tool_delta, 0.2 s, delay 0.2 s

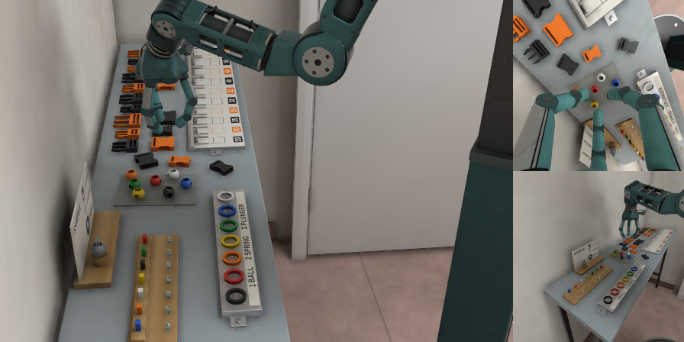R -177 602 1208, 0 100 0, 54 0 -84, 36, tips 0 -26 153, 22 13 153, -22 13 153. Base. Camera 738, 0 51 86, 100 0 0

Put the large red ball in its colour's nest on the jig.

R501501503500500500501i500501500m500501500 B500500500
